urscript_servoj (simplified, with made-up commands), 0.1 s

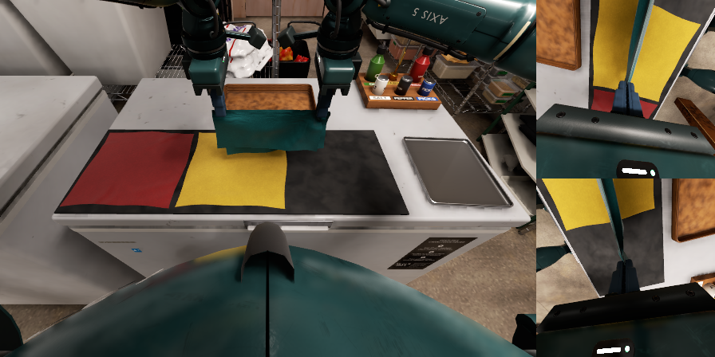R joints 95 28 -86 86 -89 95 149, 515 -114 1005, 5 0 -100, 100 -2 5, 2. L joints 119 21 -122 85 -63 71 143, 518 99 1005, 7 -1 -100, -100 1 -7, 2. Torso joints 377. Base. Head 0 52. Camera 104 0 1298, 61 0 -79, 0 -100 0
right: servoj([1.6590, 0.4909, -1.5054, 1.5060, -1.5462, 1.6536, 2.6064])
right: rq_move(250)
left: servoj([2.0732, 0.3602, -2.1212, 1.4877, -1.1048, 1.2458, 2.4973])
left: rq_move(251)
set_torso([0.377])
set_base([0.000, 0.000, 0.0000])
set_head([-0.0017, 0.9088])

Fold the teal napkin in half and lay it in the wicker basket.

right: servoj([1.6740, 0.4638, -1.5120, 1.4549, -1.6071, 1.6190, 2.5692])
right: rq_move(243)
left: servoj([2.0770, 0.3521, -2.1270, 1.4500, -1.1532, 1.2094, 2.4862])
left: rq_move(255)
set_head([-0.0006, 0.9085])
